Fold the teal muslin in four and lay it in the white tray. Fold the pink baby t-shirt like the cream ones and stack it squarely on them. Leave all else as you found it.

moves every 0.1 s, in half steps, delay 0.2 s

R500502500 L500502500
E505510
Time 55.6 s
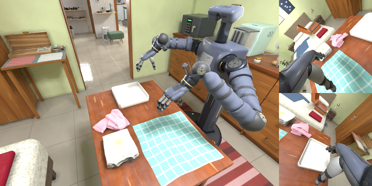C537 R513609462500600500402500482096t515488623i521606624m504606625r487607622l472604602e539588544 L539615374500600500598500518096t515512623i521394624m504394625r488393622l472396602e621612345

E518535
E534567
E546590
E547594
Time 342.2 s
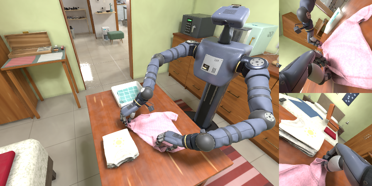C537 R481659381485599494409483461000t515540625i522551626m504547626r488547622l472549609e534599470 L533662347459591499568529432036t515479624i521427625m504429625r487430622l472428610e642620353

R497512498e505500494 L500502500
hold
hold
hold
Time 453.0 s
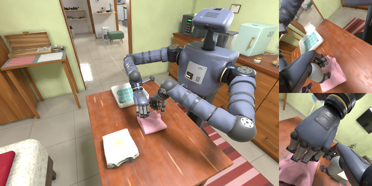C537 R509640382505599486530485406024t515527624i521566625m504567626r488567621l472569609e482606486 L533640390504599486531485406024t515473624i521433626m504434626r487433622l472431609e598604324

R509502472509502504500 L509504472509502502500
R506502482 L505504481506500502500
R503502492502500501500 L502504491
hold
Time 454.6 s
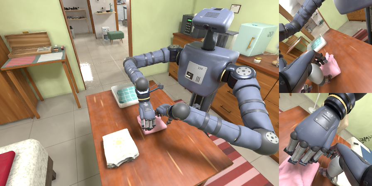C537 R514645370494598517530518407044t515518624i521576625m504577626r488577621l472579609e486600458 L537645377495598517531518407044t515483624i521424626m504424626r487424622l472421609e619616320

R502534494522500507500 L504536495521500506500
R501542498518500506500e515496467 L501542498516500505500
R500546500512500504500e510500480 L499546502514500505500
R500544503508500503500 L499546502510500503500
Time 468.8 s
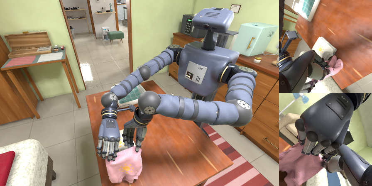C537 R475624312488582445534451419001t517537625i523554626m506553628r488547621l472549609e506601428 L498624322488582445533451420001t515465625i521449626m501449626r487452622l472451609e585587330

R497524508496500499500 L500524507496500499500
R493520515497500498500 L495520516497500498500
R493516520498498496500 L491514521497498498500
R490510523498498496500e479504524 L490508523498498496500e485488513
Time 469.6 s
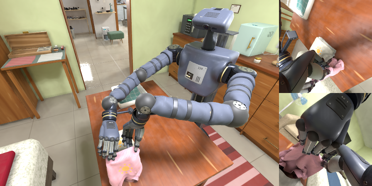C537 R473630317490581442532447421001t516537625i523554626m506553628r488547621l472549609e500607436 L495629327490580441532447422001t515465625i521449626m501449626r487452622l472451609e582588332

R489502524502496497500 L491502526501496496500
R488502526501496496500 L491502526
R488504526501498496500 L491502526501498498500
R492504524 L489504524502498497500
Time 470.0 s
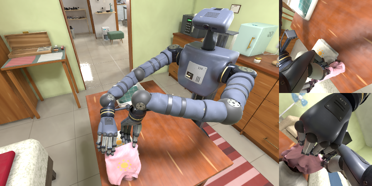C537 R471630323493582442533447422001t516537625i523554626m506553628r488547621l472549609e497609440 L494630332493581442533447422001t515465625i521449626m501449625r487453621l472451609e578588335

R490506523502498497500 L489504524501498496500
R490506523 L492504524
R489506524500498497500 L492504524501498498500
R489506524501498496500 L490506523501498498500
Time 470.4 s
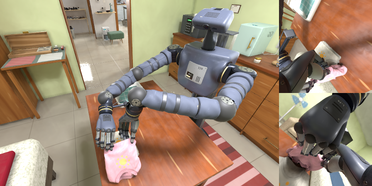C537 R468630328496582443532447421001t516537625i523554626m506553628r488547621l472549609e495610444 L491630337496582443532447422001t515465625i521449626m501450625r487453621l472451609e575588338

R490504523 L489506524502498497500
R491504521501498498500 L491506521
R494506518501498498500 L494506518501498498500
R494506511501498498500 L496504512
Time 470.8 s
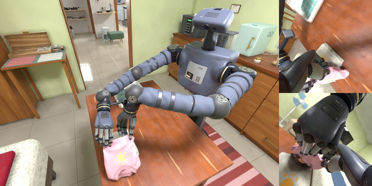C537 R466631333498583444532447421001t516537625i523554626m506553628r488547621l472549609e493611448 L489631342498583444532447421001t515465625i521449626m501450625r487453621l472451609e572588342

R497504508 L498502509
L499502504
hold
hold
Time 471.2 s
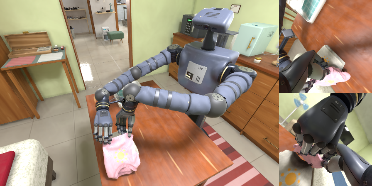C537 R465632335499583444532447421001t516537625i523554626m506553628r488547621l472549609e492612449 L488631344499583444533447422001t515465625i521449626m501450625r487453621l472451609e571588343

hold
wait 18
R498502503498500499500 L499502504498500499500
R497502508 L497504510500498497500
R495504514500498497500 L493506515500498497500
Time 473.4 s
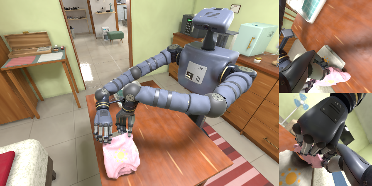C537 R465632335500583444532447422001t516537625i523554626m506553628r488547621l472549609e492612449 L488632345499583444533447422001t515465625i521449626m501450625r487453621l472451609e570588343

R492506517 L492506517
R490508520 L493508520500498497500
R491510521498500499500e490500520 L491510521498498496500
R491512521498498496500e493498520 L491512521
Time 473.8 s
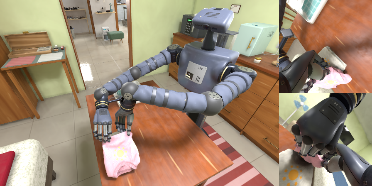C537 R464632339501583444532446422001t516537625i523554626m506553628r488547621l472549609e491613452 L487633348501583444532446422001t515465625i521449626m501450625r487453621l472451609e568588346

R490512523e493502515 L491512521500500497500
R491514521500498497500e496506515 L491512521500498497500
R493514520500498497500 L491514521
R491514518 L493516520498498499500
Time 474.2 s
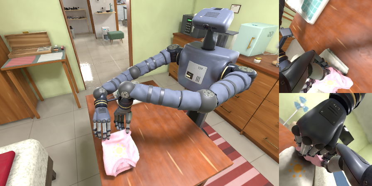C537 R462635343504582443532445423001t516538625i523554626m506553628r488547621l472549609e490614455 L485635353504582443532445423000t515465625i521449626m501450625r487453621l472451609e564589351

R491516518500500497500 L493516520
R494518518500498497500 L493518520500498497500
R493518520498498499500 L493518520
R491518518498498499500 L494518518500500497500
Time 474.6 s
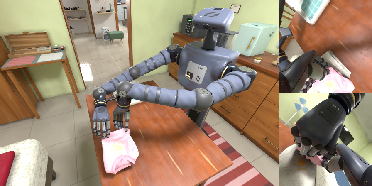C537 R460638347506582443532444423001t516538625i523554626m506553628r488547621l472549609e490617458 L483638357506582443532444424000t515465625i521449626m501450625r487453621l472451609e562590354

R492520517500498497500 L493518515498500499500
R495520514498500496500 L493520515497498498500
R495520514 L495520514
R495520514498500499500 L496520515498500499500
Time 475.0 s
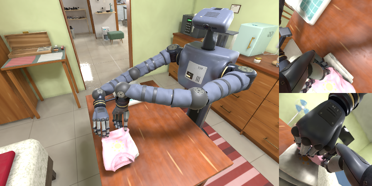C537 R459641351508581442531443424001t516538625i523554626m506553628r488547621l472549609e490619460 L482641360508581442532443424000t515465625i521449626m501450625r487453621l472451609e560592358

R494518511498498499500 L497518510
R498514506 L497514508
R500510503 L498510503
hold
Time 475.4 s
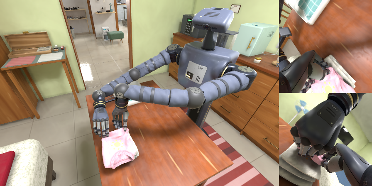C537 R458645353509580441531442425001t516538625i523554626m506553628r488547621l472549609e490621461 L481645363508581441531442425000t515465625i521449626m501450625r487453621l472451609e558594361

L502502501498500499500
hold
hold
hold
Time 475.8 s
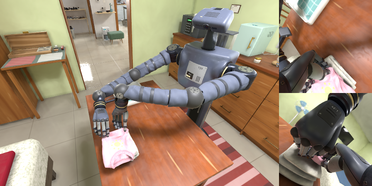C537 R458645353509580441531442425001t516538625i523554626m506553628r488547621l472549609e490621461 L481645363509580441531441425000t516465625i521449626m501450625r487453621l472451609e558594361

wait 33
R498502503 L499502502
R498504506 L499504504
R498506509498500499500 L500506507
R498508509 L498506509e496490505
R497508510497500500500 L499506512
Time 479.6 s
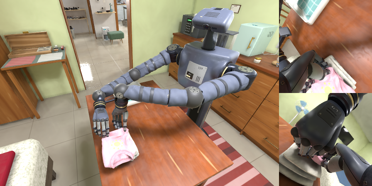C537 R458645354509580441531442425001t516538625i523554626m506553628r488547621l472549609e490622462 L481646363509580441531441425000t516465625i521449626m501450625r487453621l472451609e558594362

R497506513 L497506513
R497506513 L499508512497500500500
R497506510 L498506509
R498506506498500499500 L500506507
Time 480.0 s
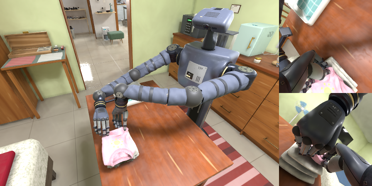C537 R457646356509580440531441426001t516538625i523554626m506553628r488547621l472549609e490623464 L480647366509580441531441425000t516465625i521449626m501450625r487453621l472451609e557594363

R499506504
hold
L499502502
hold
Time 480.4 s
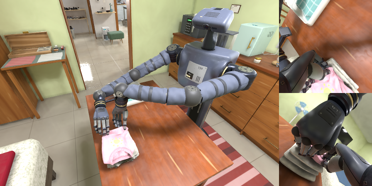C537 R457647358509579440531440426001t516538625i523554626m506553628r488547621l472549609e490624465 L480647367509579440531440426000t516465625i521449626m501450625r487453621l472451609e557594364

hold
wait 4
L502502501500498500500
R499502502500498500500 L500502503500496500500
R500502503500496500500 L501502506500496500500
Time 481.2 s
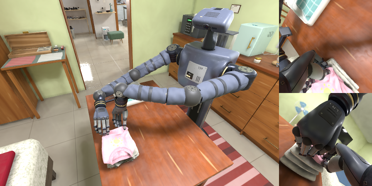C537 R457647358509579440531440426001t516538625i523554626m506553628r488547621l472549609e490624465 L480647367509579440531440426000t516465625i521449626m501450625r487453621l472451609e557594364

R500502503500496500500 L500502507500496500500
R502502501500494500500 L500502507500494500500
R502502501500494500500 L500504510500492500500
R502502501502494501500 L501504508500494500500
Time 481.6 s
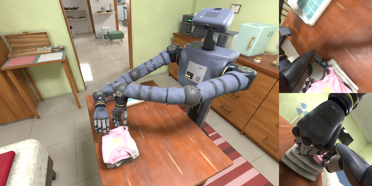C537 R457647358511579440532440427001t517538625i523554626m506553628r488547621l472549609e490623464 L480647368511579440533440427000t515465625i521449626m501450625r487453621l472451609e556594365

R500504503502494501500 L501504506500496500500
L499502504500496500500
hold
hold
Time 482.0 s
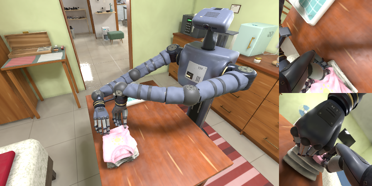C537 R458648359513580441536441428001t517538625i523554626m506553628r488547621l472549609e490622462 L480648370513579441536440428000t515465625i521449626m501450625r487453621l472451609e556594366

hold
hold
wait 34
Rt503535482i496479490m499485492 Lt504462482i498522490m503510495
Rt501522490i497489495m499494495r499507501l499506501 Lt502475490i499511495m502503497r500494501l499494501
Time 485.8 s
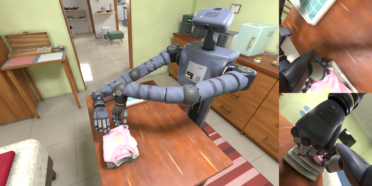C537 R458647359513580441536441428001t517538625i523554626m506553628r488547621l472549609e490622462 L480648370514579441536440429000t515465625i521449626m501450625r487453621l472451609e556594366

Rt499501498i498504499m498508499r500514501l499515501 Lt500497498i500494499m502490500r499486501l499486501
Rt498489500i498509499m496513498r499518501l500518501 Lt500508499i500485500m502485500r500485500l499483500
Rt499486501i500513499m498512498r501511499l501512500 Lt500510499i500483499m502486499r500485500l500489500
Rt499487501i500512499m499509498r500508499l501506499 Lt500512500i500486499m501490500r501491500l501493499
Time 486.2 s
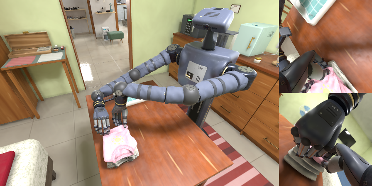C537 R457648359513580441536441428008t516536623i521558626m505560627r487560622l471562610e490622462 L480648370514579441536440429008t515465624i521443626m503440625r486441622l471439610e556594366

Rt499495500i500506499m499504499l501504499 Lt500505500i500495499m500496500r501495500l501495499
Rt499500500i500501500m500501500r500503500 Lt500501500i500501500m500500501
Rt500501500i500498501 Lm500501500l500498500
Rt501504499i500501500m500501500r500497500l500497500
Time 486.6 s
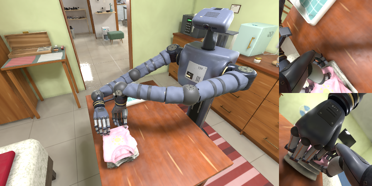C537 R457648359513580441536441428028t515525624i521569625m504568625r487568621l472570609e490622462 L480648370514579441536440429028t515475624i521431625m504432625r488432622l472430609e556594366

Rt501509499i500499500m500499500r500496500l500496500
Rt501510498i500498499
Rt500508498i500497499m500497499
Rt500503500m500498500r500499500l500499500
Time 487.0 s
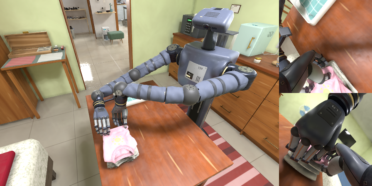C537 R457648359513580441536441428020t516533623i521568625m504568625r487564621l472567609e490622462 L480648370514579441536440429027t515474624i521433625m504432625r488432622l472430609e556594366

Rt500499501i500501500m500499500l500499500
Rt500497501
Ri500501501r500499500l500498500
Rt500498500
R499500502r500499500 L500500503
R499498504t500498500 L499498504
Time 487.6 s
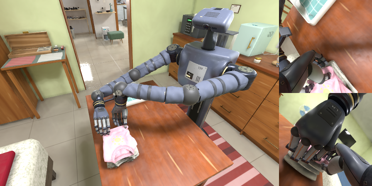C537 R457648359513580441536441428018t515533623i521567625m504566625r487563621l472564609e490622462 L480648370514579441536440429027t515474624i521433625m504432625r488432622l472430609e556594366

R497494508500498500500i500501500 L497494508502500501500
R497490510t500499501 L494488511
R496484512t500495501m500502500r500506500l500506500 L495484514502500501500
R496482515502500501500 L495482516502500501500
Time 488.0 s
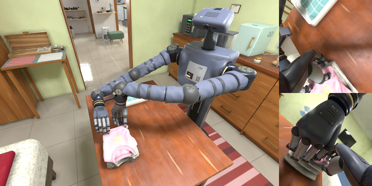C537 R457646360513580441537441428021t515531624i521568625m504566625r487562621l472564609e490622463 L479646371513580441537441428027t515474624i521433625m504432625r488432622l472430609e555593367

R495480516i500499500e486482522 L495480516504500501500
R496480515503500502500 L496480515504500501500
R497480513506500502500 L499480514503500502500
R499478514506498502500 L499478514505500504500
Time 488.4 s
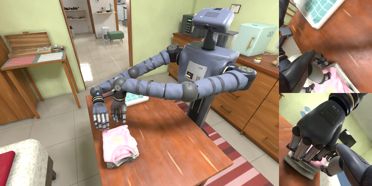C537 R456642363512581442537442427026t515527624i521567625m504568625r487568621l472570609e488620468 L478641375513581443537443427027t515474624i521433625m504432625r488432622l472430609e555591369

R498476516506498502500 L497478513508500503500
R499478514506500502500 L499478514506500502500
R497478513506500505500 L499478514506500502500
R497478513506500505500 L500478513506500502500
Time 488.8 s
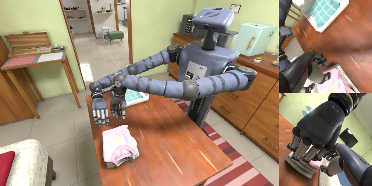C537 R456636366511583446538446425026t515527624i521567625m504568625r487568621l472570609e486616471 L477636378511584446538447425027t515474624i521433625m504432625r488432622l472430609e555589369

R500478513506500502500 L502478511505500504500
R502480511504500501500 L500480510505500504500
R500484507503500502500 L500484507506500502500
R501490506 L501490506
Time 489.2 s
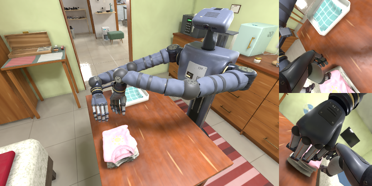C537 R455632369509586449540450423026t515527624i521567625m504568625r487568621l472570609e484613473 L477631381509586450539451422027t515474624i521433625m504432625r488432622l472430609e555587368

R500494503502500501500 L500496503
L500500503
hold
hold
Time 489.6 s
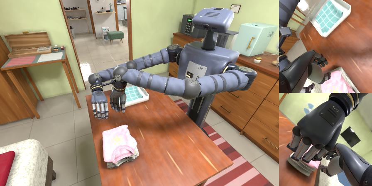C537 R455630370508586450540452422026t515527624i521567625m504568625r487568621l472570609e484612474 L477630382509587451539452422027t515474624i521433625m504432625r488432622l472430609e555587368

hold
R500496510503502500500t500493500i500507500m500506500r500506500l500507500 L510496497503498502500t500507500i500492500m500492500r500492500l500492500e510484477
R498490519503504500500t500485500i500515500m500514500r500512500l500515500 L520490497505498504500t500516500i500483500m500484500r500488500l500484500e519480459
R498482529503506502500t500478500i500522500m500521501r500520500l500518500 L532482494506498505500t500523500i500476500m500477500r500481500l500482500e528478443
R501478536503508502500t500474500i500525500m500524501r500520501l500519497 L541478496511496506500t500526500i500474500m500479501r500475500l500478495e534484435
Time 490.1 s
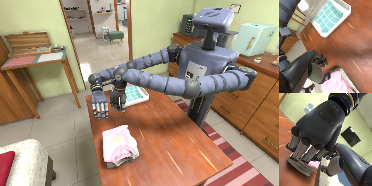C537 R455629372508587451539452421032t515523624i521571625m504571625r487571621l472574609e484611476 L478629381508588452541453421034t515478624i521429625m504428625r488428622l472425609e557585364

R499474544504510501500t500475499i500524499m500524500r500523500l501516495 L549474492512496507500t500523499i500477499m500477500r500476500l500482493e542486429
R499474547506510502500t500483498m500517499r500516500l500514493 L553472490512496507500t500515498r500483499l500487494
R502474547506510502500r500510499 L554472488514496505500t500507499r500491499
R505476546507510500500r500506499 L554474488515494507500
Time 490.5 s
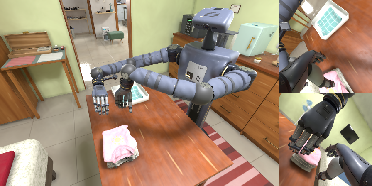C537 R454624380504588453535455418094t515493624i521602625m504601626r487598622l473597606e482609487 L487624381505591459544461419095t515508624i521397625m504399626r488399622l472401605e566583349

R504478548507512500500 L554478486515494507500
R505480546506512502500r500502500e502472554 L552482484514494505500m500499500
R508484546506512499500 L552484484514492505500
R508486546504512498500 L553486483512490507500
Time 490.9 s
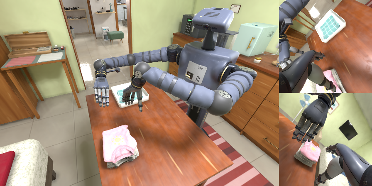C537 R455619390499591458528460413096t515488623i521605624m504606625r487607621l473601604e482605499 L498618378501595468549472418096t515512623i521394624m504394626r488393622l472395602e577584337

R509486544505512496500 L553488480511486506500
R512488544505512496500 L551488479512484504500
R516488545505512496500 L550488478514484505500
R518488546506512495500 L551490476512484504500
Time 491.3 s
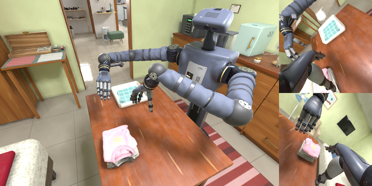C537 R456615400496592461520463409096t515488623i521605624m504606625r487607621l473601604e484602509 L510615375498597476557482420096t515512623i521394624m504394626r488393622l472395602e589587327

R520488546506512495500 L552490474512484504500
R523490545504512495500 L552490474512484504500
R526490545504512495500 L553490473512484504500
R529492545505512496500 L553492470512484504500
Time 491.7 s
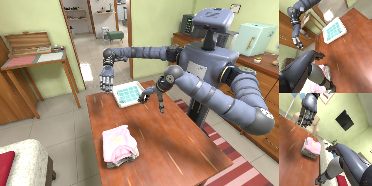C537 R460613410496594466510466406096t515488623i521605624m504606625r487607621l473601604e488599520 L520612370496599485567491426096t515512623i521394624m504394626r488393622l472395602e603589320

R532492544505512496500 L551492469514484505500
R532492544506512495500 L553494467514484505500
R533494545505512494500 L553494467512486504500
R536496545504514495500 L552494464512484504500
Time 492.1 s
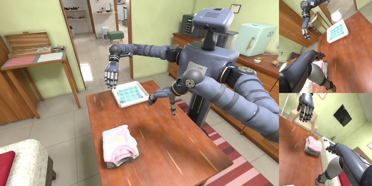C537 R466610420495595469500469405096t515488623i521605624m504606625r487607621l473601604e493596530 L532610364494600494576501435096t515512623i521394624m504394626r488393622l472395602e620592316

R539496545505514496500 L551496463512484504500
R540496543506512495500 L551498463512484504500
R536498538505510496500 L547500465512486504500
R531500531504508495500 L539502469509488504500
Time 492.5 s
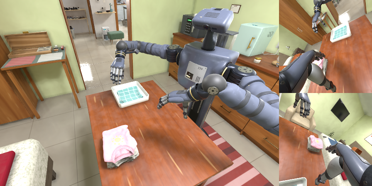C537 R474609429495596473490472404096t515488623i521605624m504606625r487607621l473601604e500593540 L543609357490599502583509444096t515512623i521394624m504394626r488393622l472395602e637594315

R523502523502506497500 L527502478506492502500
R516504515501504498500 L518502486504496501500
R508504506501502498500 L508502493
L502502497
